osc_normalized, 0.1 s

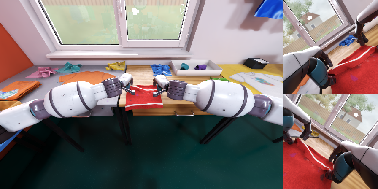R 805 -107 797, 45 8 -89, 88 15 45, 38, tips 22 28 153, 30 87 155, 5 86 154. L 825 90 796, 45 -6 -89, -88 15 -45, 38, tips 22 -28 153, 30 -87 155, 5 -86 154. Base. Head 0 42. Camera 266 0 1220, 74 0 -67, 0 -100 0

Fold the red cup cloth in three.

[-0.006, 0.003, 0.001, -0.006, 0.028, 0.000, 0.32, 0.000, 0.000, 0.000, 0.000, 0.000, 0.000, 0.000, 0.000, 0.000, -0.006, -0.002, 0.002, 0.005, 0.029, -0.001, 0.33, 0.000, 0.000, 0.000, 0.000, 0.000, 0.000, 0.000, 0.000, 0.000, 0.000, 0.000, 0.000, 0.000, 0.000]
